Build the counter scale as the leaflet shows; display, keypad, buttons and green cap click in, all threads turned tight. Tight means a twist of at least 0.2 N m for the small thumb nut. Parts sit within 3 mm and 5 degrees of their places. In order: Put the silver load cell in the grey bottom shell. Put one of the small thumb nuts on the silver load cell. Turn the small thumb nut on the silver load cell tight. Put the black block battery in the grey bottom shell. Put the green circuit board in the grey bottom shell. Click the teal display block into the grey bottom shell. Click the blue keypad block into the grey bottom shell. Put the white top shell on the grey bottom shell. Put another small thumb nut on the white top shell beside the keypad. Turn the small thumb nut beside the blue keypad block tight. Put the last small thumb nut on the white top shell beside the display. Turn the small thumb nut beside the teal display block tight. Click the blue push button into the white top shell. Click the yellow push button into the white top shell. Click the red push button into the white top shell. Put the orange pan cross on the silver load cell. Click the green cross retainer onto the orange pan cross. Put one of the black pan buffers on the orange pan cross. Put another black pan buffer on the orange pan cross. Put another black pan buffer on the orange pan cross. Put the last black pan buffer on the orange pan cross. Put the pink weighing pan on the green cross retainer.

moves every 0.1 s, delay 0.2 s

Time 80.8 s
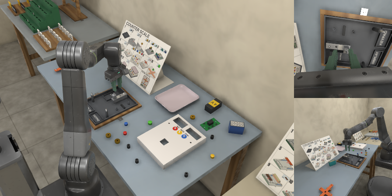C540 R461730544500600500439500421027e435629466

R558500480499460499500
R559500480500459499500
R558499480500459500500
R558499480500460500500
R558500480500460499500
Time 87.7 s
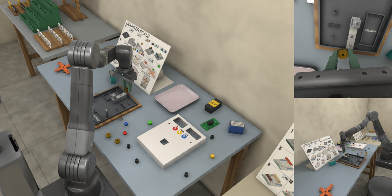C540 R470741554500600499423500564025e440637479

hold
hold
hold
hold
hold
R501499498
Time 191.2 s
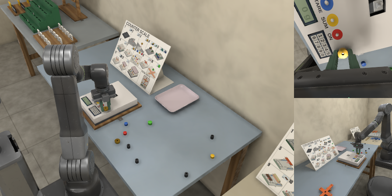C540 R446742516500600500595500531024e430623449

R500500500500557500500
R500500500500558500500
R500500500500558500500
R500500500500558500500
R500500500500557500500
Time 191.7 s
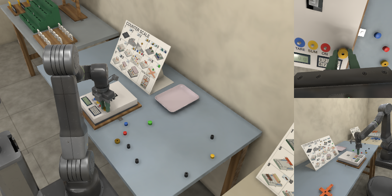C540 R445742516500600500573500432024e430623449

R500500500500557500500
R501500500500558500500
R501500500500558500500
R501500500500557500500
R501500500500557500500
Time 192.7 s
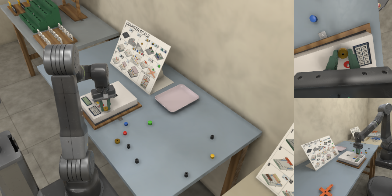C540 R445743517500600500404500471024e430623449

hold
hold
R500499499500496500500
R500499499500476500500
R499499499500455500500
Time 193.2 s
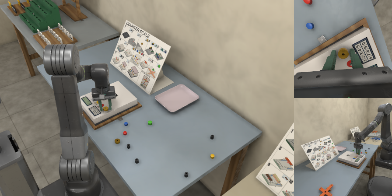C540 R446743517500600500402500482034e430623449

R499500499500445500500
R500500499500443500500
R500500499500442500500
R500499499500442500500
R500499499500443500500
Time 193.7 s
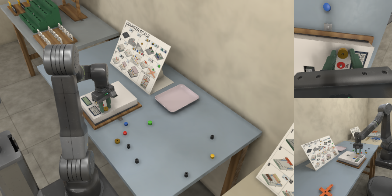C540 R445743517500600500441500419034e430623449

R500500499500443500500
R501500499500443500500
R501500498500442501500
R501499498500442501500
R501499499500443500500
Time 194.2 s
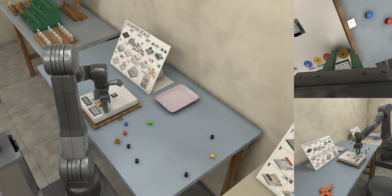C540 R445743517500600500541500409034e429623449

R501499499500443500500
R500500499500442500500
R501500499500442500500
R501500499500443500500
R501499500500443500500
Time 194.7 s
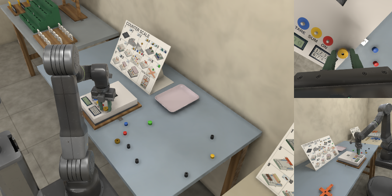C540 R445743516500600500600500491034e430623449

R500499500501443500500
R500500500501442500500
R501500499500442500500
R501500499500443500500
R501499500500443500500
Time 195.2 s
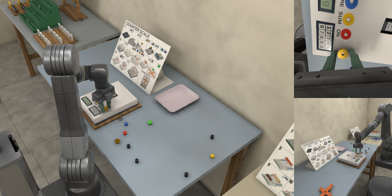C540 R446743517500600500557500582034e430623449

R500499500500442500500
R500500500500442500500
R500500500500443500500
R500499500500447500466
R500499499500466500500
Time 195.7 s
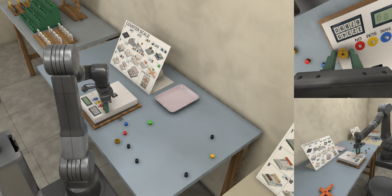C540 R446743517500600500456500590034e430623449

R500500499501487500500
hold
hold
hold
hold
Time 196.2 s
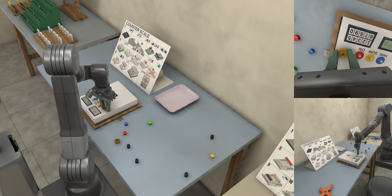C540 R446743517500600500417500557024e430623449

hold
R500500499500523500500
R501500499500547500500
R501500499500557500500
R500500499500557500500
R500500499500557500500
R500500499500558500500
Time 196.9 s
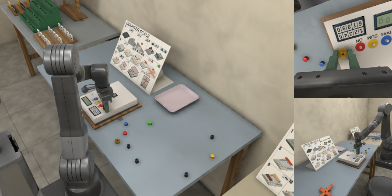C540 R446743517500600500468500595024e430623449

R500500499500558500500
R500500499500558500500
R500500499500557500500
R500500499500557500500
R500500499500558500500
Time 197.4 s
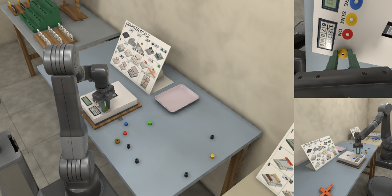C540 R446743516500600500567500574024e430623449

R500500499500558500500
R500500499500557500500
R500500500500557500500
R500500500500558500500
R500500500500558500500
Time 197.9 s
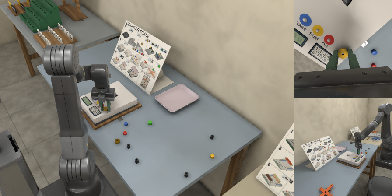C540 R445743516500600500598500479024e430623449

R500500500500558500500
R500500500500557500500
R500500500500557500500
R500500500500558500500
R501500500500558500500
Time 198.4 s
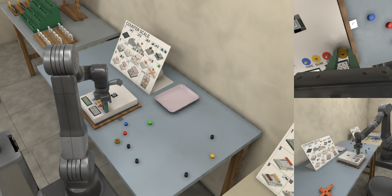C540 R445743517500600500529500404024e430623449

R501500500500557500500
R501500500500557500500
R501500500500558500500
R501500500500558500500
R501500499500554500510
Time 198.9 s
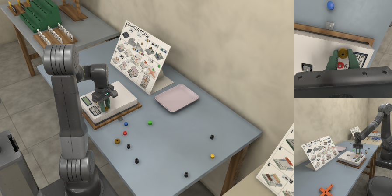C540 R445743517500600500431500428024e430623449

R501500499500534500500
R500500499500513500500
hold
R500499499500496500500
R500499499500476500500
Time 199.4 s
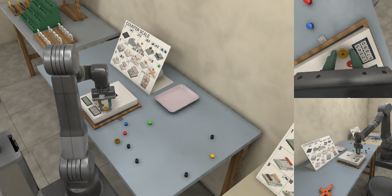C540 R445743517500600500402500482034e430623449

R500499499500455500500
R500500499500444500500
R500500499500443500500
R500500499500443500500
R500499499500442500500
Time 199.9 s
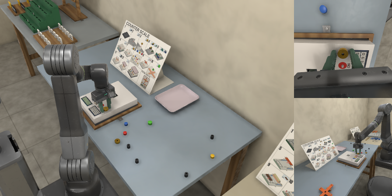C540 R445743517500600500433500426034e430623449

R500499499500442500500
R500500498500443501500
R501500498500443500500
R501499499500442500500
R500499499500442500500
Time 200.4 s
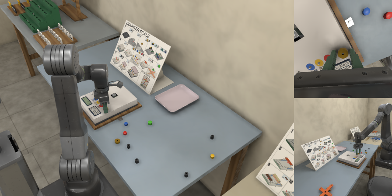C540 R445743517500600500531500405034e430623449

R501500499500443500500
R501500499500443500500
R501500499500443500500
R501499499500442500500
R501499499500442500500
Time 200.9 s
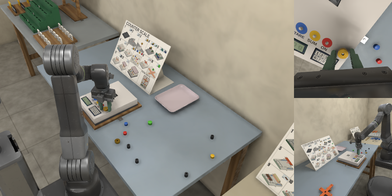C540 R445743516500600500598500480034e430623449

R501500499500443500500
R501500500500443500500
R501500500500442500500
R500499500500442500500
R500499500501443500500
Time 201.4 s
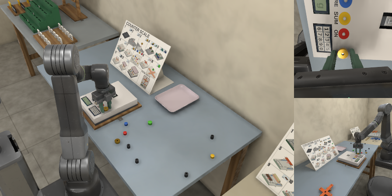C540 R446743517500600500565500576034e430623449

R500499500501443500500
R501500499500443500500
R500500499500442500500
R500500500500442500500
R500499500500446500466
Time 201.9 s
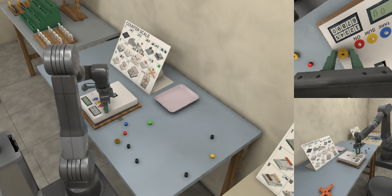C540 R446743517500600500466500594034e430623449

R500499500500466500500
hold
R500500499
hold
hold
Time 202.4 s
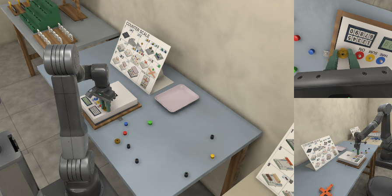C540 R446743517500600500418500557024e430623449

R500500499501523500500
R501500499501547500500
R501500499500557500500
R500500499500557500500
R500500499500557500500
R500500499500558500500
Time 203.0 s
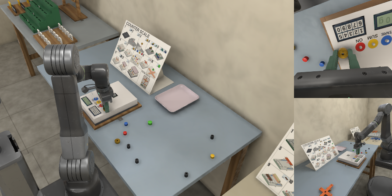C540 R446743517500600500468500595024e430623449

R500500499500558500500
R500500499500557500500
R500500499500557500500
R500500499500558500500
R500500499500558500500
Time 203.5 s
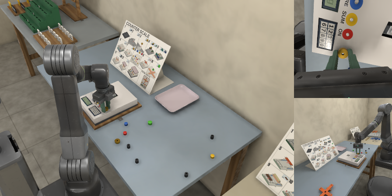C540 R446743516500600500567500574024e430623449

R500500499500557500500
R500500499500557500500
R500500500500558500500
R500500500500558500500
R500500500500557500500
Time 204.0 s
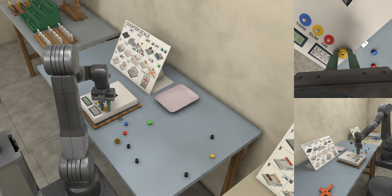C540 R445743516500600500598500478024e430623449

R500500500500557500500
R500500500500558500500
R500500500500558500500
R501500500500558500500
R501500500500557500500
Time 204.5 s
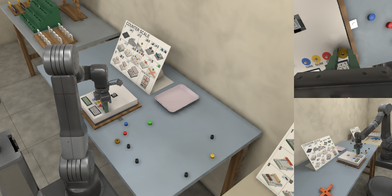C540 R445743517500600500529500404024e429623449

R501500500500557500500
R501500500500558500500
R501500500500558500500
R501500499500557500500
R501500499500554500510
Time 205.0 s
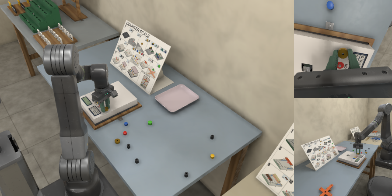C540 R445743517500600500431500428024e429623449

R501500499500534500500
R501500499500513500500
hold
hold
hold
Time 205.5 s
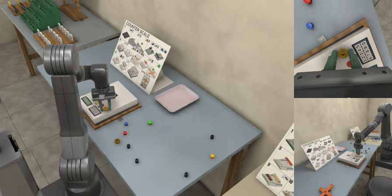C540 R446743517500600500402500482034e430623449

R500499499500496500500
R500499499500476500500
R499500499500454500500
R499500499500444500500
R500500499500442501500
R500499499500442501500
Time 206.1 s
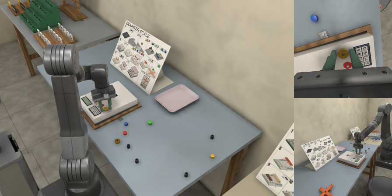C540 R445743517500600500413500450034e430623449

R500499499500442500500
R500499499500442500500
R501500498500442500500
R501500498500442500500
R500500499500441500500
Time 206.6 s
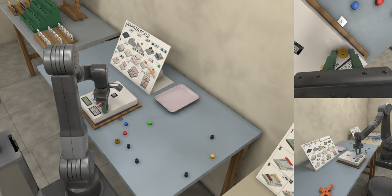C540 R445743517500600500502500400034e429623449

R500499499500441500500
R501499499500442500500
R501500499500442500500
R501500499500442500500
R501500499500442500500
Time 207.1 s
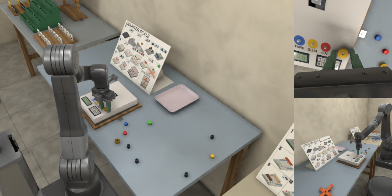C540 R445743516500600500589500454034e430623449

R501499499500442500500
R501499499500442500500
R501499500500442500500
R500500500500442500500
R500500500500441500500
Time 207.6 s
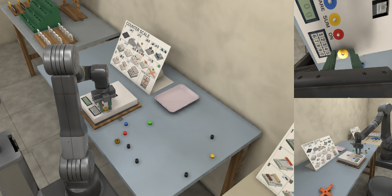C540 R446743516500600500583500556034e430623449

R500500500500441500500
R501499500500446500466
R501499499500466500500
R500500499500487500500
R500500499
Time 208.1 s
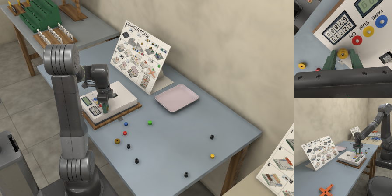C540 R446743517500600500493500600034e430623449

hold
hold
R500500499500504500500
R500500499500523500500
R500500499500544500500
R500500499500554500500
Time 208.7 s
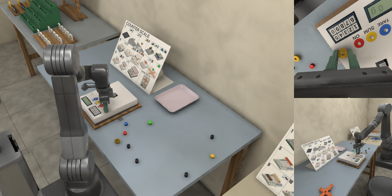C540 R446743517500600500483500599024e430623449

R500500499500556500500
R500500499500556500500
R500500499500556500500
R500500499500556500500
R500500499500556500500
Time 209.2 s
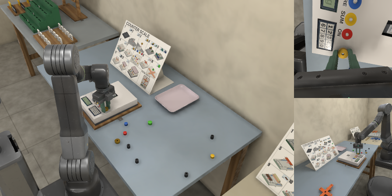C540 R446743516500600500569500573024e430623449

R500500500500557500500
R500500500500557500500
R500500500500556500500
R500500500500556500500
R500500500500556500500
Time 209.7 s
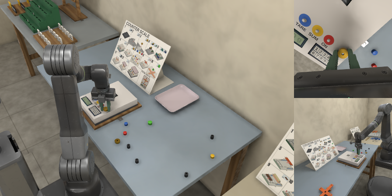C540 R445743516500600500598500478024e430623449

R500500500500556500500
R500500500500556500500
R500500500500556500500
R501500500500557500500
R501500500500553500500
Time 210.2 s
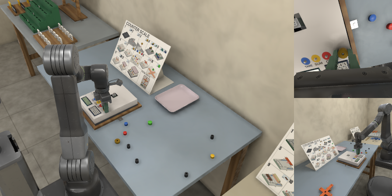C540 R445743517500600500531500405024e430623449

R501500500500534500500
R501500499500514500500
hold
hold
R500500499500502500511
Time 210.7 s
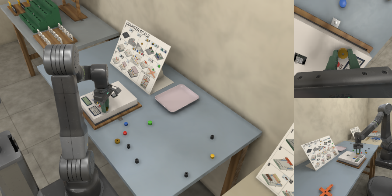C540 R445743517500600500463500407024e430623449

hold
hold
hold
hold
hold
R501498500500500500500
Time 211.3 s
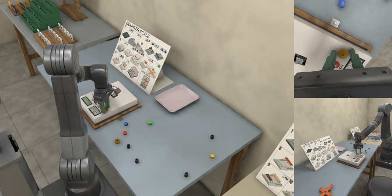C540 R445743517500600500462500407035e430623449

R501489499500498500500
R502479496500493500500
R506477484500482500500
R511481472500470500507
R515488464500464500500
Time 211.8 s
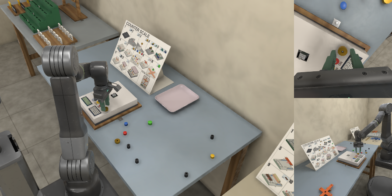C540 R446738516500600500469500405035e430622446

R516494462500464500500
R516498461500464500500
R516500461500463500500
R516501461499463500500
R515503461499463500500
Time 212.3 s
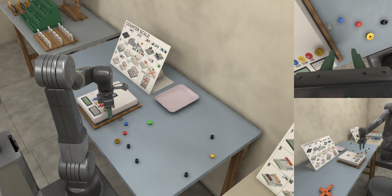C540 R454733497500600501533501406042e430619428

R515510463500463500500
R514517467500464499500
R510522476499470499500
R506523485499478500500
R503520493500488500500
